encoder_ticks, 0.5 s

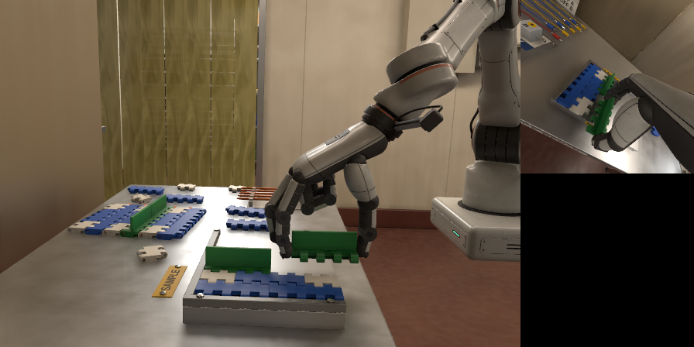R joints -55 29 88 -56 56 63, 534 500 68, -1 -1 -100, 100 1 -1, 94, tips 21 10 177, 34 126 178, 9 126 178, -14 60 80, -31 60 73. Torso joints 452. Base. Camera 605 1214 315, 4 -98 -19, -100 -5 2
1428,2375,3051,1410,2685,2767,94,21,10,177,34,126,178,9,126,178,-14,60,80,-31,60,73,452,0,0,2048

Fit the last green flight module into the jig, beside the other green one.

1427,2376,3055,1411,2673,2778,79,22,26,176,33,118,178,9,117,177,-14,62,79,-31,60,73,452,0,0,2048
